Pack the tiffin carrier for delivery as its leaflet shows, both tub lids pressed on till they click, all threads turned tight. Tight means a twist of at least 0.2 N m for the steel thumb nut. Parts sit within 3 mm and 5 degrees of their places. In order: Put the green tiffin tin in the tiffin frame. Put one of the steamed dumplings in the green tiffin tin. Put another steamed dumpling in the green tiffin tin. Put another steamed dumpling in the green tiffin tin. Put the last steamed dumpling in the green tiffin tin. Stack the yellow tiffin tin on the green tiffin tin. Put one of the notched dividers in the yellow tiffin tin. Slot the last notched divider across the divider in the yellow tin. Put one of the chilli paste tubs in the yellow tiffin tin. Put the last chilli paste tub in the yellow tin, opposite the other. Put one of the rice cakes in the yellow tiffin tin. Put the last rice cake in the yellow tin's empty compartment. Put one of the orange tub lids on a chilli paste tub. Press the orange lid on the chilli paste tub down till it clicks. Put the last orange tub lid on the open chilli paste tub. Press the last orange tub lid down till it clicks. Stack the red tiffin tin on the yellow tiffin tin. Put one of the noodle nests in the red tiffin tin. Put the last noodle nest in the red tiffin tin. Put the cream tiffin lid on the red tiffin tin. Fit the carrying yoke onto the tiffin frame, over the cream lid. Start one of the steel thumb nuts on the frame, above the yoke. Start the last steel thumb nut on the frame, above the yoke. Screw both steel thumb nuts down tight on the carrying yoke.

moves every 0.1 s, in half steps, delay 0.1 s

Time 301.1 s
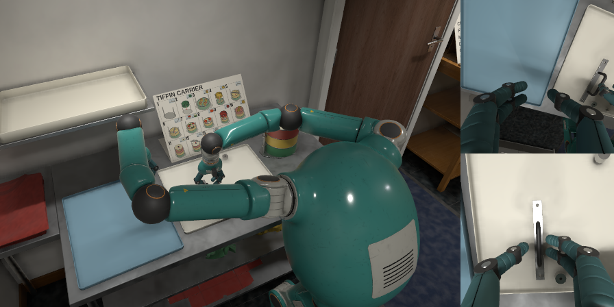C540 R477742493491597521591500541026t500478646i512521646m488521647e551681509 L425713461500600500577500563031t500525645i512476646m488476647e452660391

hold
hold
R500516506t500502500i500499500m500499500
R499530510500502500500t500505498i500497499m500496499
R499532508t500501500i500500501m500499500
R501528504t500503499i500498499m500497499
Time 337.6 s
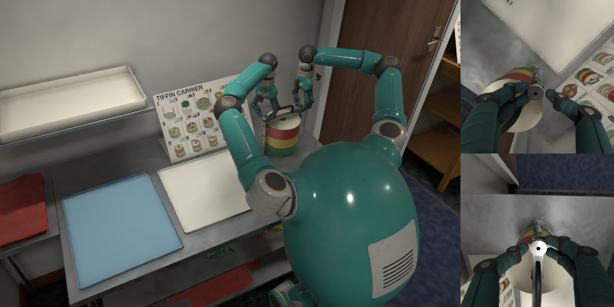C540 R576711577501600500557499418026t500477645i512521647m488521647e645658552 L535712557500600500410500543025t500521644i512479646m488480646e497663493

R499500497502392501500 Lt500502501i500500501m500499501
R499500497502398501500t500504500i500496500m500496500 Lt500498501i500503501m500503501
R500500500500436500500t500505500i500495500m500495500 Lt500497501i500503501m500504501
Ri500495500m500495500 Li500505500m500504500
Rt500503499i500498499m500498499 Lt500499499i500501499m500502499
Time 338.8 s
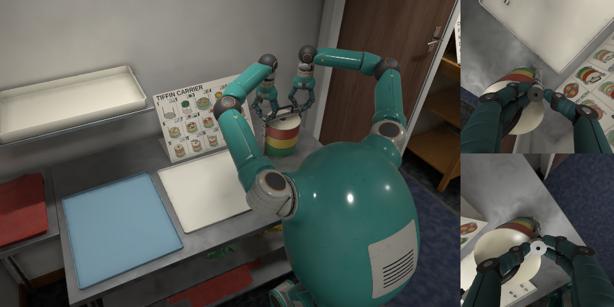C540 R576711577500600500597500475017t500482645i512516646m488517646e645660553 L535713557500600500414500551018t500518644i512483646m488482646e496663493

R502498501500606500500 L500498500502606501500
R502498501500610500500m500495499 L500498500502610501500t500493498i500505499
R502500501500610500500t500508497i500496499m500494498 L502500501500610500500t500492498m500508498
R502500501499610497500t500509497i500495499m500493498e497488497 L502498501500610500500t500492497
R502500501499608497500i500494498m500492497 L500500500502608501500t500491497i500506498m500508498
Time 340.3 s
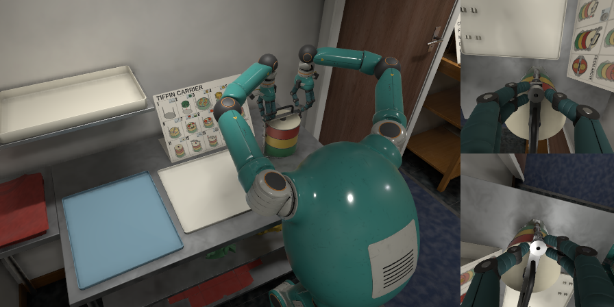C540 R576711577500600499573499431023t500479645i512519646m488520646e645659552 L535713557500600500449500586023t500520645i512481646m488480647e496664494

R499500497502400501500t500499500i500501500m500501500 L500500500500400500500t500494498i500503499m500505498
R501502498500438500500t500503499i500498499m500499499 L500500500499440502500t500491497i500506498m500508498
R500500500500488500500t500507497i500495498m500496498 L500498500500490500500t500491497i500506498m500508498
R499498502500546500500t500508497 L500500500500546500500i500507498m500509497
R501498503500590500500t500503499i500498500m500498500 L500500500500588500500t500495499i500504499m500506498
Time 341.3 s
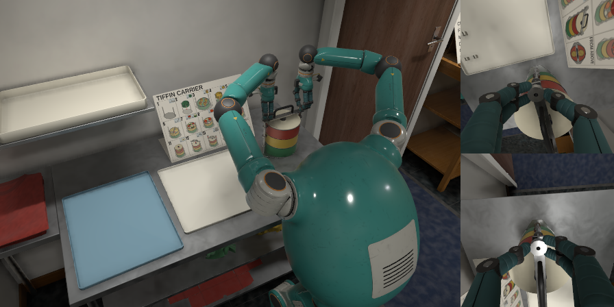C540 R576711577500600500530500405017t500482645i512516646m488518646e646658552 L535713558500600500497500600017t500517645i512484646m488483646e497665494

R502500501498598499500t500505498i500496499m500496499e501490496 L501500498502598501500t500493498i500504499m500506499
R502498501501558498500t500501500i500499500m500499500 L501500498502560501500t500498500i500501500m500502500
R500498500501510498500t500499500i500501500m500501500 L500498500500512500500t500501500i500499500m500499500
R500500500500454500500t500498500i500502500m500501500 L498500499498454499500t500502500i500497500m500497500
R498500499499412502500 L498500499498410499500
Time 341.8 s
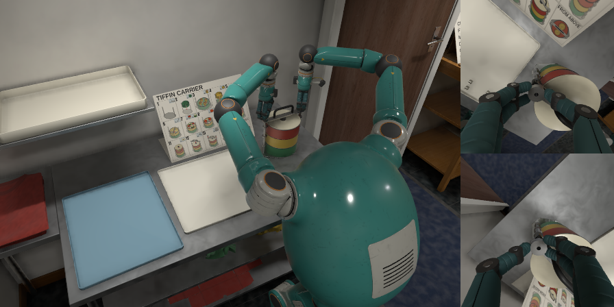C540 R576711577501600500482500402019t500481645i512518646m488519646e646656551 L535713558500600500545500589019t500519645i512483646m488482647e497666494

R498500499500394500500t500499500 L497500501500394500500
R498500499500392500500e499506502 L497500501500394500500
R498500499499394502500 L498500499498394499500
R498500499499392502500t500502501i500497500m500497500 L501500498498392499500t500497500i500503501
R501502498502390501500t500501500i500499500m500499500e502504501 L501500498500390500500t500497499i500501500m500502499
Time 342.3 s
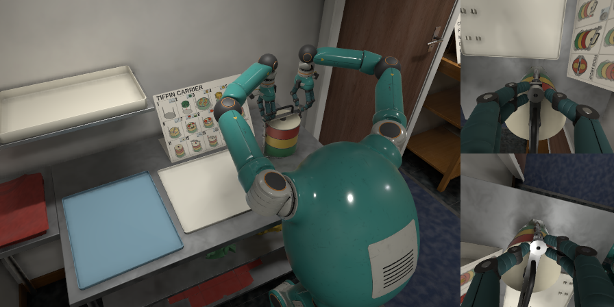C540 R576711577500600500572500431022t500480645i512519646m488520646e645658552 L535713558500600500449500586023t500520645i512481646m488480647e497665494

R499500497502398501500t500505499i500496499m500496499 L498500499500398500500t500494498i500503499m500505499
R499500497500440500500t500509497i500493498m500494498 L498500499498440499500t500491497i500506498m500508498
R500500500500490500500t500509497m500494498 L500500500500490500500t500491497i500506498m500508498
R502500501500546500500t500509497i500492498m500493498 L502500501500546500500i500507498m500509497
R502500501500590500500m500493498 L502498501500588500500t500492497
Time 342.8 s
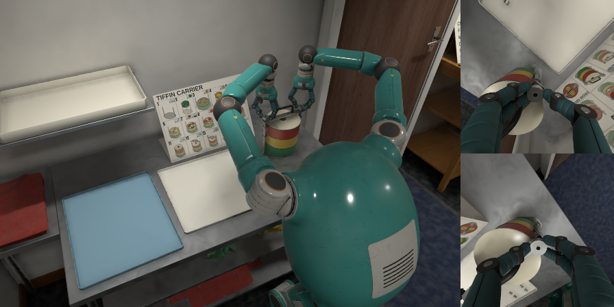C540 R576711577500600501597500475017t500482645i512516646m488517646e646659553 L535713557500600500414500551017t500517645i512483646m488481646e496663493

R501500503500606500500 L502498501502606501500
R501500503500610500500t500509497e499486496 L502500501502610501500t500491497
R502500501500610500500 L502500501500610500500m500508498
R502500501500610500500 L502500501500610500500
R502500501498608499500 L503500499502608501500
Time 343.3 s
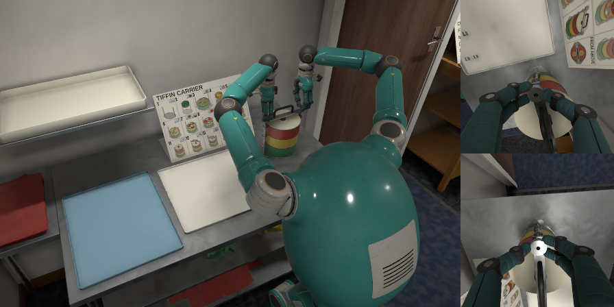C540 R576711577500600500530500405016t500483645i512516646m488517646e646657552 L535713558500600500497500600017t500517645i512484646m488482646e497665494

R502500501498598499500t500506498i500495499m500495499 L501500498502598501500t500493498i500504499m500506499
R502500501501560498500t500502499i500498499m500498499 L501500498500560500500t500498499i500501499m500502499
Rt500499500i500501500m500501500 Lt500501500i500499500m500499500
R500500500500500500500t500498500i500502500m500502500 Lt500502500i500498500m500497500
Rt500498500i500502500 L500500500i500497500
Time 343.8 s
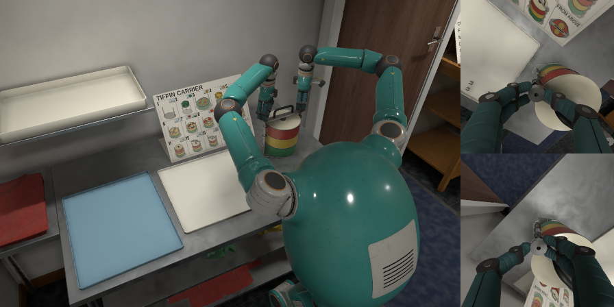C540 R576711577501600500474500403019t500482645i512517646m488518646e646657552 L535713558500600500551500586019t500519645i512483646m488482646e497666494

Rt500498500 Li500498500
Rt500499500
R500500500500492500500 L500500500500492500500
R500500500500454500500e500500500 L499500502500452500500m500501500
R500500500502414501500 L499500502500412500500
R500500500501396503500 L500500500500396500500
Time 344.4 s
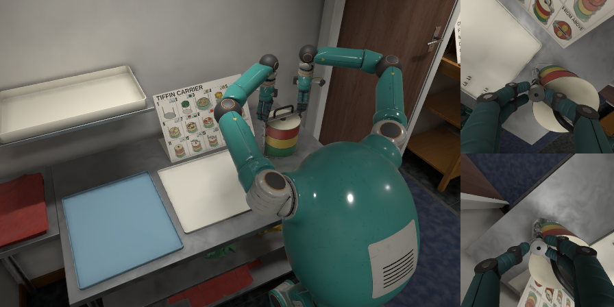C540 R576711577500600500490500400022t500480645i512519646m488520646e646657552 L535713558500600500537500593022t500520645i512481646m488480646e497666494

R500500500499392502500e497506503 L498500499500392500500
R498500499500392500500 L498500499498392499500
R496500499500392500500t500503500i500497500 L498500499498392499500t500497500i500502501m500504500
R499502497500392500500t500501500i500498500m500499500 L500500500500392500500t500498499i500500501m500502499
R501500498499400502500t500505499i500496499m500496499e503500499 L500500500500400500500t500494498i500503499m500504499
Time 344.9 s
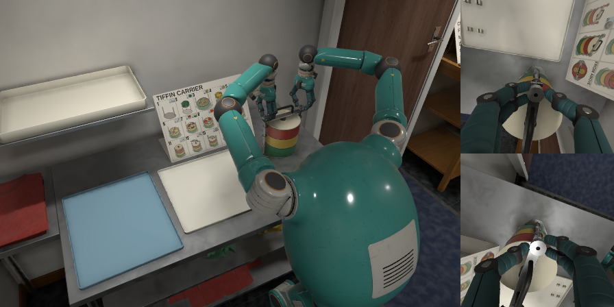C540 R576711577500600500579500439022t500480645i512519646m488520646e646659552 L535713558500600500440500580021t500520645i512481646m488481647e497664494

R501500498500438500500t500509497i500493497m500493498 L498500499500440500500t500491497i500506498m500507498
R500498500500488500500m500493498 L498500499500488500500t500491497i500507498m500507498
R500498500500546500500t500510496i500494498m500493498 L500498500500544500500t500493498
R502498501500590500500 L502500501500590500500i500507498m500507498
R502498501500606500500t500509497 L502500501500606500500
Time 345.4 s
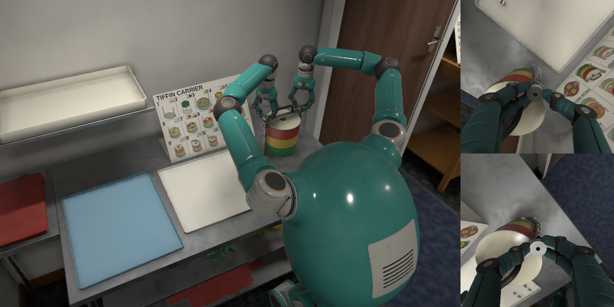C540 R576711577500600500594500467017t500482645i512515645m488517646e646659552 L535713558500600500418500557017t500516645i512482646m488482646e496664494

R502498501500610500500 L500500500500608500500t500492497i500508497m500507498
R502498501501610498500m500493498 L500500500502610501500
R502500501501610498500e499486496 L500500500502610501500
R502500501501608498500 L501500498500608500500
R502498501500598500500t500507498i500495499m500494499 L500500500500600500500t500494498i500505499m500505499
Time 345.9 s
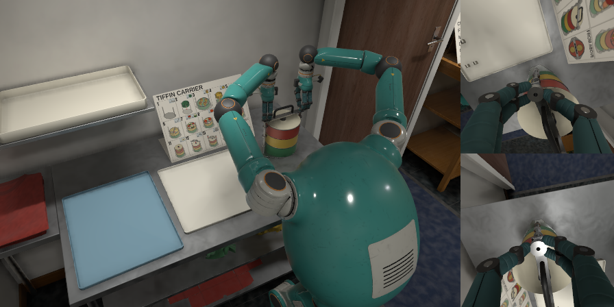C540 R576711577500600500520500402017t500482645i512515646m488517646e646657552 L535713558500600500507500600017t500517645i512483646m488483646e497666494

R502498501500558500500t500502499i500498499m500498499 L500500500500558500500t500498499i500502499m500501499
R500500500500510500500t500499500i500501500m500501500 L498498499500510500500t500501500i500499500m500499500
R499500502500454500500t500497500i500502500m500502500 L497500501500454500500t500502500i500498500m500498500
R499500502500412500500 L497500501500410500500t500502500i500498500m500497500
R498500499500394500500e499506502 L498500499500394500500i500498500
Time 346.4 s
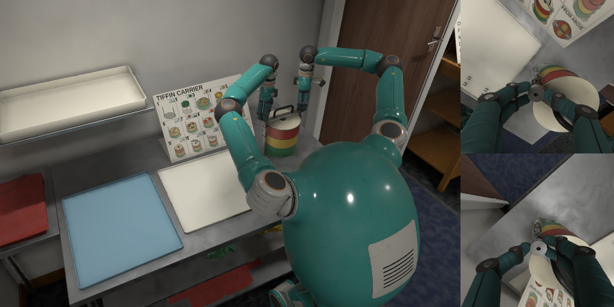C540 R576711577500600500490500401020t500481645i512517646m488519646e646657552 L535713558500600500537500593020t500519645i512482646m488482646e497666494

R498500499500392500500 L500500500500394500500
R498500499500394500500 L500500500498394499500i500500499
R498500499499392502500t500503500i500498500m500496500 L498500499498392499500t500497500i500503500m500504500
R499500497499390502500t500501500i500499500m500498500e502504501 L498500499500392500500i500503501
R501500498500398500500t500505499i500496499m500496499 L501500498500398500500t500501500i500498501m500499500
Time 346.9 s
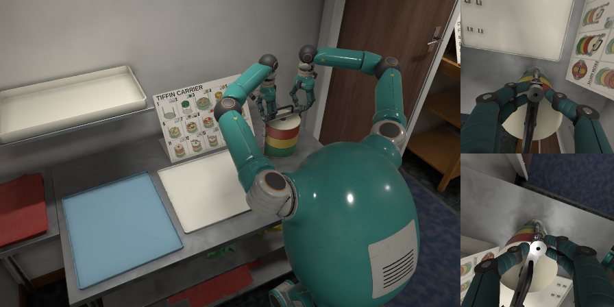C540 R576711577500600500579500439021t500480645i512518646m488519647e646659552 L535713558500600500441500580022t500520645i512481646m488480646e497665494

R501500498500440500500t500509497i500493498m500494498 L501500498500438500500t500498499i500501499m500503499
R500502500500490500500t500510497m500493498 L500500500500490500500t500493497i500504498m500505498
R500500500500546500500t500510497i500493498m500493498 L499498502500546500500t500489496i500508497m500509497
R502500501500590500500t500506498i500496499m500495499 L501500503500590500500t500490497i500507498m500508498
R502500501500606500500e504488495 L502500501500606500500
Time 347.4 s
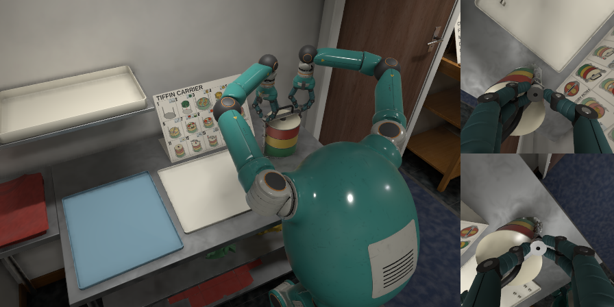C540 R576711577500600500594500467017t500482645i512516646m488517646e646660553 L535713558500600500418500558017t500517644i512482646m488482646e496664494

R502500501501608498500t500506498 L502498501500608500500
R502500501501610498500t500508497i500495498m500494498 L502500501502610501500t500492497
R502500501500610500500t500509497i500494498m500493498 L503500499502610501500
R502500501500608500500 L501498498500608500500
R502500501500598500500t500507498i500495499m500495498e499486496 L501500498500598500500t500494498i500504499m500505498
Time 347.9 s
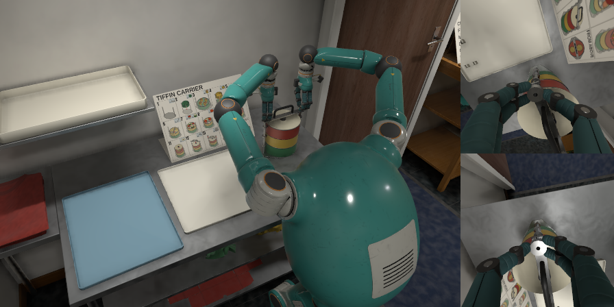C540 R576711577500600500520500402017t500482645i512516646m488517646e646657552 L535713558500600500507500600017t500517645i512483646m488483646e497666494

R502500501500560500500t500502499i500498499m500498499 L500500500500560500500t500498499i500501499m500502499
R502500501500512500500t500499500i500501500m500501500 L498498499500512500500t500501500i500499500m500499500
R499502502500454500500t500497500i500502500m500502500 L498500499500454500500t500502500i500498500m500497500
R499500502500410500500i500502500m500502500 L497500501500410500500i500498500
R498500499500394500500t500498500 L497500501500394500500i500498500
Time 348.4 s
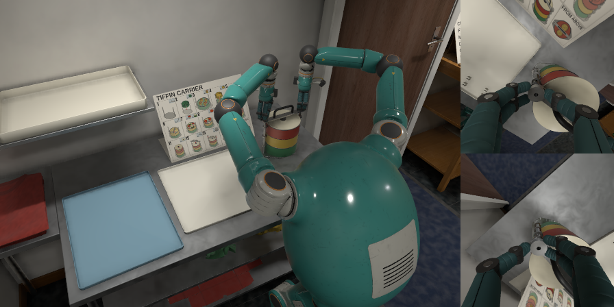C540 R576711577500600500490500401020t500481645i512518646m488519647e646656551 L535713558500600500537500593020t500519645i512482646m488481646e497666494

R498500499500392500500 L500498500500392500500
R498500499500392500500e499506502 L501500498498392499500i500501500
R499500497499394502500t500503500i500497500m500496500 L498500499498394499500t500498500i500502501m500503500
R499500497499392502500t500502500i500499500m500498500 L498500499500392500500i500503501m500504500
R498500499500398500500t500505499i500497499m500496499 L501500498500398500500t500501501i500498501
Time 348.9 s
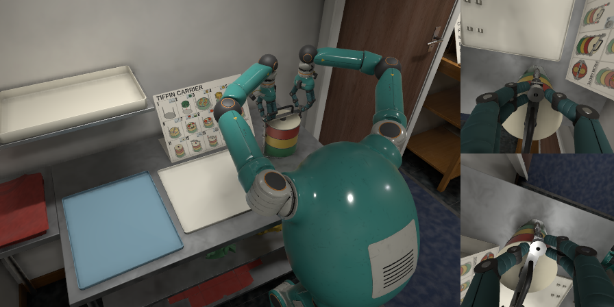C540 R576711577500600500579500439022t500480645i512518646m488519647e646659552 L535713558500600500441500580022t500519645i512481646m488480646e496665494

R500500500500438500500t500509497i500494498m500494498 L500500500498438499500t500498499i500501499m500502499
R500500500500490500500t500509497i500493498m500493498e503494497 L500500500498490499500t500493497i500504498m500504498
R502500501500546500500 L500500500500546500500t500491497i500506498m500505498
R502498501500588500500t500506498i500496499m500495499 L500500500502590501500t500495498i500504499m500503499
R502500501500606500500 L502500501502606501500t500495499i500504499m500504499
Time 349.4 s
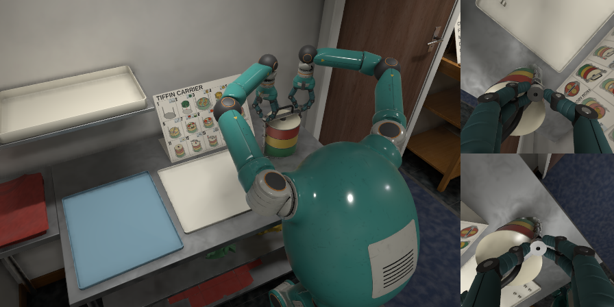C540 R576711577500600500597500475017t500482645i512516646m488517646e646659553 L535713558500600500414500551018t500517644i512482646m488482646e496664494

R502500501501610498500t500507498 L502500501500608500500i500505499m500505499
R502500501501610498500t500508498i500495499m500494498e499486496 L502500501500610500500i500504499m500504499
R502500501500608500500t500509497m500493498 L500500500502610501500t500493498i500505499m500505499
R502500501500608500500i500493498m500492497 L500500500502608501500t500492497
R502500501501598498500t500507497i500495498m500495498 L500500500502598501500t500494498i500504499m500504499
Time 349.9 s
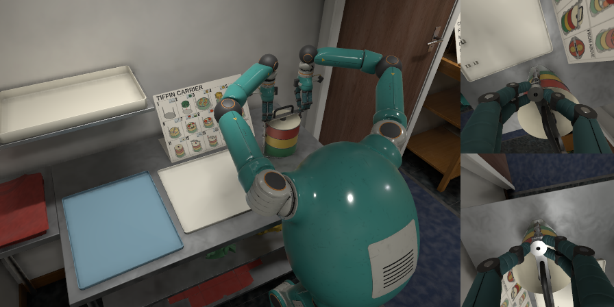C540 R576711577500600500521500402017t500482645i512516646m488517646e646657552 L535713558500600500508500600017t500517645i512483646m488483646e497666494

R502500501501558498500t500502499i500498499m500498499 L500500500500558500500t500498499i500501499m500501499
R502500501500510500500t500499500i500501500m500501500 L498500499500510500500t500501500i500499500m500499500
R499500502499456502500t500498500i500502500m500502500 L498500499500454500500t500502500i500497500m500498500
R499500502500412500500t500497500i500503500m500502500e497502501 L497500501500412500500t500502500m500498500
R498500499500394500500m500502500 L497500501498396499500
